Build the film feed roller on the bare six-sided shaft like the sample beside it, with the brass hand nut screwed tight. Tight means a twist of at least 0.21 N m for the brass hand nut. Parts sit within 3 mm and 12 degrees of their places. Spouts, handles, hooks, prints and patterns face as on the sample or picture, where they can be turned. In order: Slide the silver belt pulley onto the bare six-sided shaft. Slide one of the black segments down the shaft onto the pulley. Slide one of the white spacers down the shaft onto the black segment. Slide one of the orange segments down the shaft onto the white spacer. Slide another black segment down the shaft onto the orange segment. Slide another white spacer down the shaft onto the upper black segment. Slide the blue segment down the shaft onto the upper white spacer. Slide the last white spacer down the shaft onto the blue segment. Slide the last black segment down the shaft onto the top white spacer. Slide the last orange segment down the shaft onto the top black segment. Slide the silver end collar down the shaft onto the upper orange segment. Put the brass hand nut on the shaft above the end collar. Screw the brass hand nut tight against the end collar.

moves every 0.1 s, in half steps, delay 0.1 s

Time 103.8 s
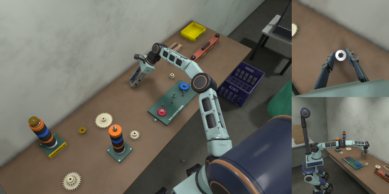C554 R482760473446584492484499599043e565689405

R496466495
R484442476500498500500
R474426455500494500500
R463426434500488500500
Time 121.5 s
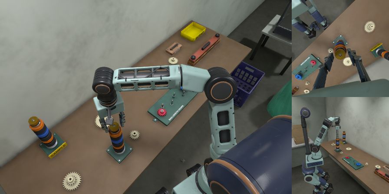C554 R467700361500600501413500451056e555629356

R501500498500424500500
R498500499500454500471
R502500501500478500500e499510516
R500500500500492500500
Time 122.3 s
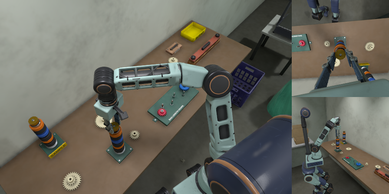C554 R467701361500600501448500414038e555634364

R498500499500528500500
R498500499500558500500
R500500500500582500500
R500500500500598500500
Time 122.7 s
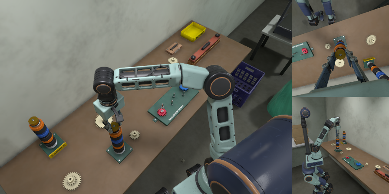C554 R467701361500600501426500433038e555632361

R500500500498608499500
R500500500498610499500
R500500500500608500500
R500500500500608500500
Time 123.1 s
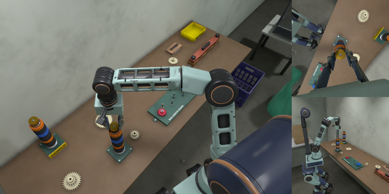C554 R467701361500600500400500507038e555628352

R500500500500608500500
R500500500501610498500
R500500500499608497500e495496485
R500500500498606499500
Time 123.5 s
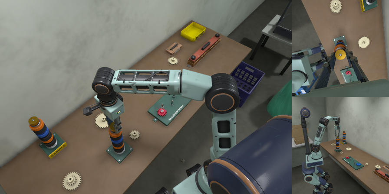C554 R467701361499600501438499578038e554625345

R500500500498608499500
R500500500498610499500
R500502500498608499500
R500502500498608499500
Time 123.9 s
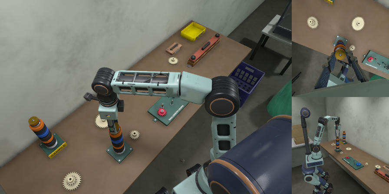C554 R467701361499600501514499599038e553624341

R500502500498610499500
R500502500498608499500
R500502500498608499500
R500502500498610499500
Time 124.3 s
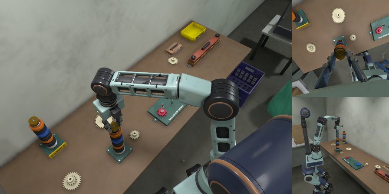C554 R467701361500600501582499557038e552624338

R500502500498610499500e499500497
R500502500500610500500
R500502500500608500500
R500502500500606500500
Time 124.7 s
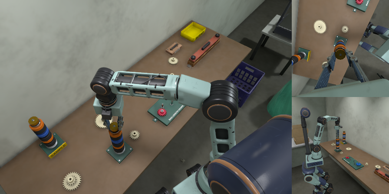C554 R467701361500600501597500478038e551623336

R500502500500608500500
R498502499500610500500
R498502499500610500500
R498502499500606500500
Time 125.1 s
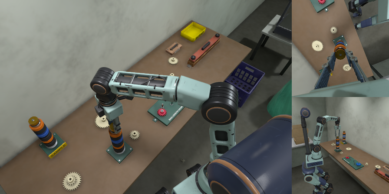C554 R467701361500600500550500414038e550623334

R498502499500582500500
R498502499500556500500
R498502499500530500500
hold
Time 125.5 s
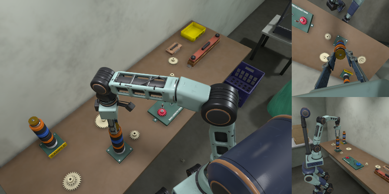C554 R467701361500600500498500400038e550623333

hold
R498502499500498500518
hold
R500500500
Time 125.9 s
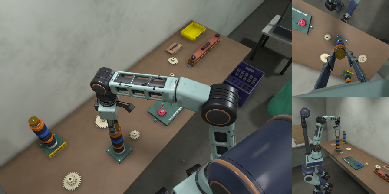C554 R467701361500600500496500400045e550623333

hold
R500500500500496500500
R500500500500472500500
R500500500500444500500
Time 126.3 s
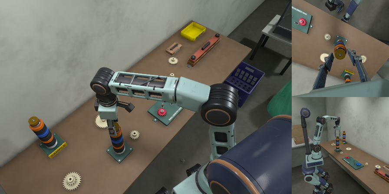C554 R467701361500600500500500400056e550623333

R500500500500420500500
R500500500500404500500e506502513
R500500500500394500500
R501500503500392500500
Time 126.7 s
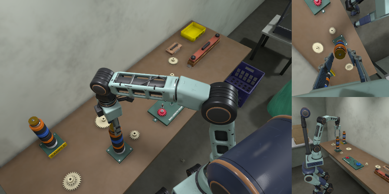C554 R467701361500600501560500420056e550623335

R500500500499394502500
R500500500499394502500
R500500500500394500500
R500500500500394500500
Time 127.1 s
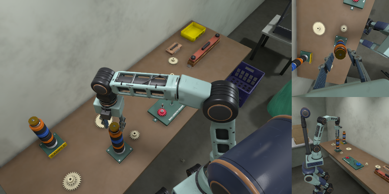C554 R467701361500600501599500488056e551623336

R500500500500394500500
R500500500500394500500
R500500500500392500500
R500500500500394500500
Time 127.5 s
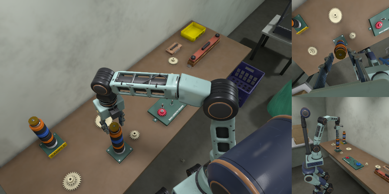C554 R467701361500600501577500564056e551624338

R500500500500394500500e505504518
R500500500500394500500
R502500501500394500500
R500500500500394500500
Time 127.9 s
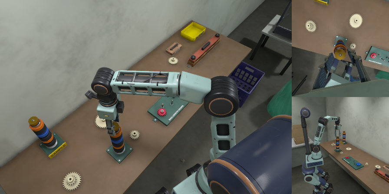C554 R467701361500600501507499600056e552624341

R498500499500394500500
R500500500500394500500
R500500500499392502500e506506525
R500500500499394502500
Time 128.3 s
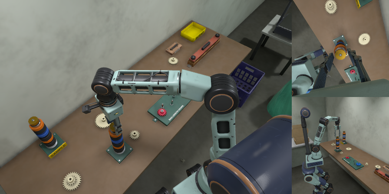C554 R467701361500600501433499574056e553625344

R500500500500394500500
R501500498500392500500
R500500500500392500500e505514536
R500500500500398500500
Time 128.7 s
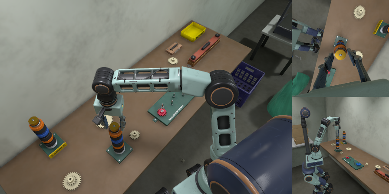C554 R467701361500600500400500503056e554627350

R500500500500424500500
R500500500500456500471
R500500500500478500500
hold
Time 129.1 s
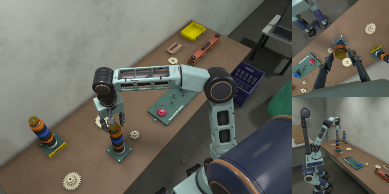C554 R467701361500600500411500455053e555630356

hold
hold
hold
hold
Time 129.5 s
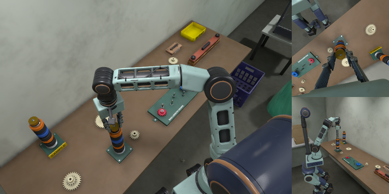C554 R467701361500600500411500454038e555630357

R500500500500526500500
R500500500500556500500
R500500500500582500500
R500500500500598500500
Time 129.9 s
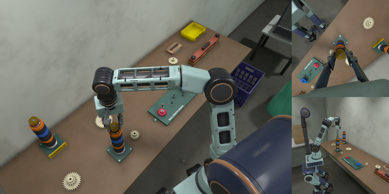C554 R467701361500600500402500480038e555629354

R500500500500604500500
R500500500500604500500
R500500500500606500500
R500500500501608498500e496496481
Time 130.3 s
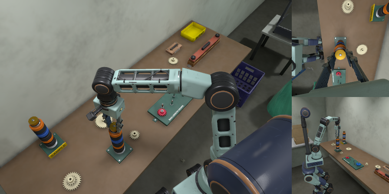C554 R467701361499600500417499555038e554626347

R500500500501606498500
R500500500500606500500
R500500500500606500500
R500502500499606497500
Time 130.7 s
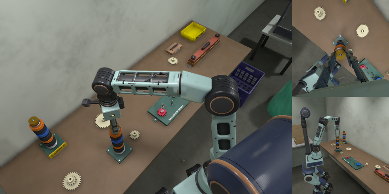C554 R467701361499600501482499598038e553625342

R500502500498606499500
R500502500498604499500
R501502498498606499500
R501502498498606499500
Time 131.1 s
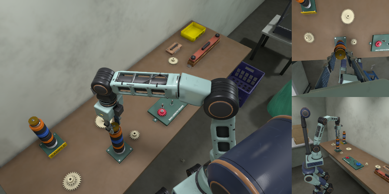C554 R467701361500600501558499581038e552624339

R501502498498606499500
R501502498498606499500
R501502498498606499500e498500499
R501502498498606499500
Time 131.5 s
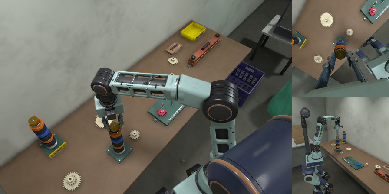C554 R467701361500600501599500514038e551624336

R501502498498604499500
R499502497500606500500
R498502499500606500500
R498502499500606500500
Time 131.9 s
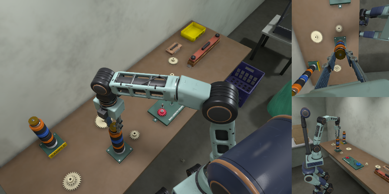C554 R467701361500600501580500439038e551623335

R498502499500608500500
R498502499500602500500
R498502499500580500500
R498502499500556500500
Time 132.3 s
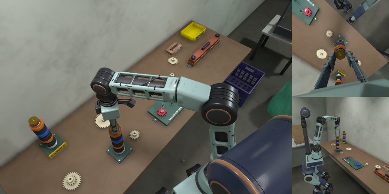C554 R467701361500600501515501401038e550623333

R498502499500528500500
hold
hold
R498502499500500500518
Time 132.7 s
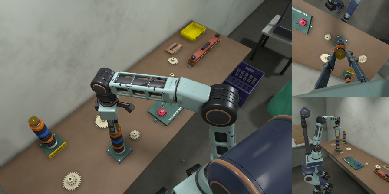C554 R467701361500600500496500400038e550623333

hold
hold
hold
R502498501500494500500
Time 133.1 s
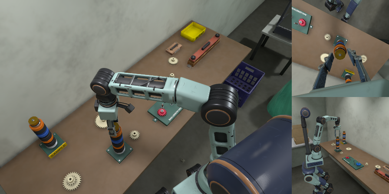C554 R467701361500600500496500400056e550623333

R500500500500472500500
R500500500500446500500
R499500502500420500500
R501500503500402500500
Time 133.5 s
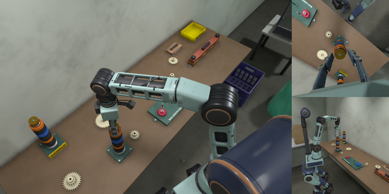C554 R467701361500600501525500403056e550623333

R500500500500394500500
R500500500500394500500e505502515
R500500500500394500500
R502500501498392499500
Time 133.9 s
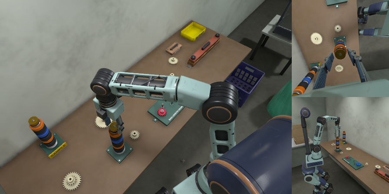C554 R467701361500600501586500450056e550623335

R501500498498392499500
R500500500500394500500
R500500500499394502500
R498500499499394502500
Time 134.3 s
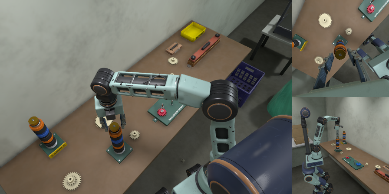C554 R467701361500600501596500528056e551624337

R500500500500392500500
R500500500500392500500
R500500500500392500500
R500500500500394500500
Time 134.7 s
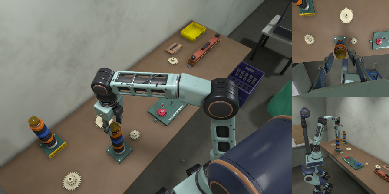C554 R467701361500600501546500589056e552624339

R500500500500394500500e506504520
R500500500500394500500
R499500502500394500500
R500500500500392500500
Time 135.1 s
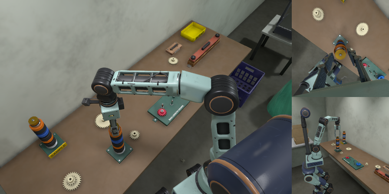C554 R467701361500600501467499594056e553625343

R500500500499394502500
R500500500499394502500
R500500500500394500500
R500500500500394500500e505510534
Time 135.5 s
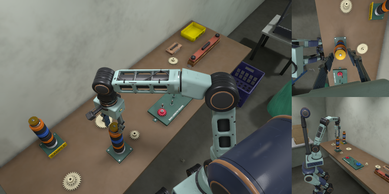C554 R467701361500600500409500541056e554626347

R500500500500396500500
R500500500502398501500
R500500500500424500500
R500500500500454500471
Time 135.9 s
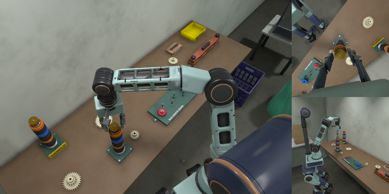C554 R467701361500600501406500467056e555628354

R500500500500478500500
R501500498500492500500
hold
hold
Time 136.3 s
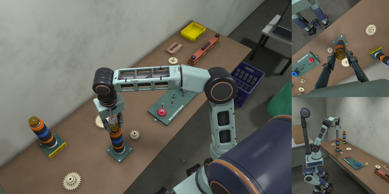C554 R467701361500600501412500453038e555629356

hold
hold
R499502502499528502500
R499502502500558500500
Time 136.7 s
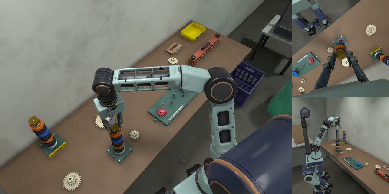C554 R467701361500600501411500455038e555629356

R499502502500580500500
R499502502500596500500
R499502502500604500500e498492473
R500502500500606500500
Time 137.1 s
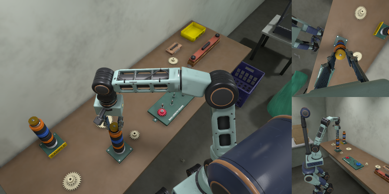C554 R467701361500600500402500518038e554627350

R500502500500608500500
R502502501500606500500
R502502501500604500500
R502502501500604500500
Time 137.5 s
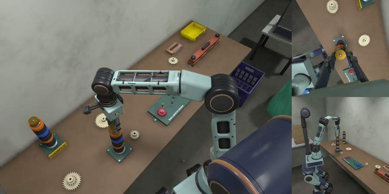C554 R467701361500600501445499583038e553625344

R502502501500606500500
R502502501500608500500
R503502499498606499500
R503502499498606499500
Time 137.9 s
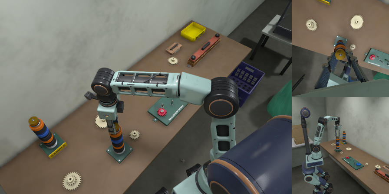C554 R467701361499600501522499598038e552624340

R501502498498606499500
R501502498498604499500
R501502498498606499500e497500498
R501502498498606499500
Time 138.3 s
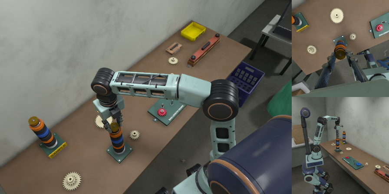C554 R467701361500600501586500552038e551624337

R501502498498604499500
R499502497498606499500
R499502497498606499500
R499502497498606499500
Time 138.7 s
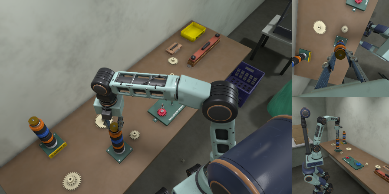C554 R467701361500600501594500465038e551623335

R499502497500604500500
R499502497500604500500
R498504499498606499500
R498504499500602500500
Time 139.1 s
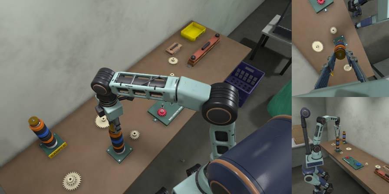C554 R468701361500600501549501413038e550623334

R498502499500580500500
R498502499500556500500
R498502499500528500500
hold
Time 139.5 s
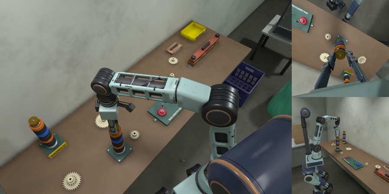C554 R468701361500600501498501400038e550623333

hold
R498502499500500500518
hold
hold
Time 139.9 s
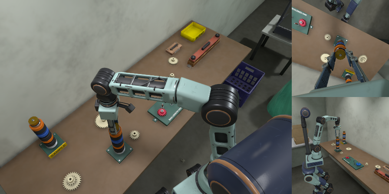C554 R467701361500600500496500400042e550623332

R499500502
R499500502500494500500
R500500500500472500500
R500500500500446500500
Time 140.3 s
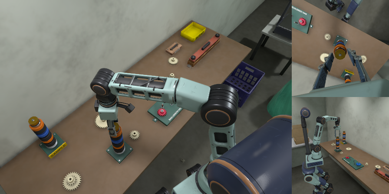C554 R467702361500600500501500400056e549623333

R502500501500420500500
R500500500500402500500e505502515
R500500500500396500500
R499500502498392499500
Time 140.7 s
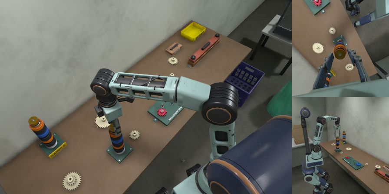C554 R467702361500600501560501420056e550623334

R498500499498394499500
R500500500499394502500
R502500501499394502500
R500500500500392500500
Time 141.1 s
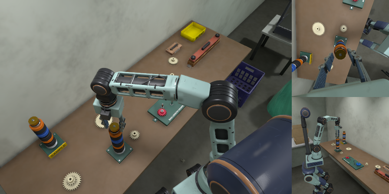C554 R467702361500600500599500487056e551624336

R500500500500392500500
R500500500500394500500
R500500500500394500500
R500500500500392500500
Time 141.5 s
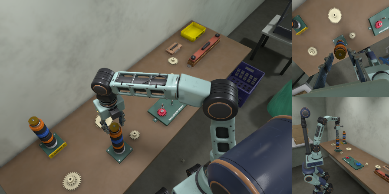C554 R467702361500600501578500563056e551624338

R500500500500394500500
R500500500500394500500
R500500500500392500500e505502518
R500500500500392500500
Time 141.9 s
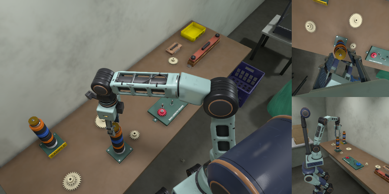C554 R467702361500600501498499600056e552624341

R500500500500392500500
R500500500500394500500
R500500500499396502500
R500500500499394502500e507508526
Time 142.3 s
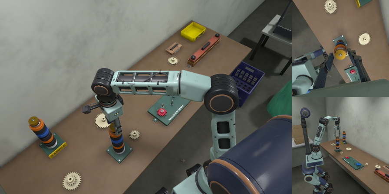C554 R467702361500600501434499575056e553625344

R500500500500392500500
R500500500500394500500
R500500500500394500500
R500500500500400500500
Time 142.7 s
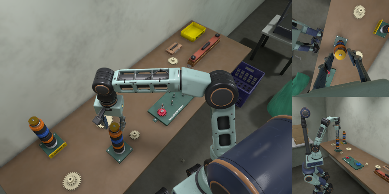C554 R467701361500600500400500503056e554627350

R500500500500426500500
R500500500500456500471
R501500498500478500500
hold
